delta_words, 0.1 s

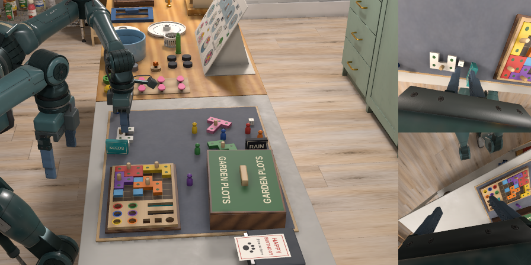R -289 710 1052, 0 100 0, 16 0 99, 110. L -213 908 1507, 0 100 0, 0 0 -100, 21. Base. Camera 993, 0 53 85, 100 0 0

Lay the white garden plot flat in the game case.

R right 0 tipaway 0 L left 17 down 7 away 45 cw 9 B500500500
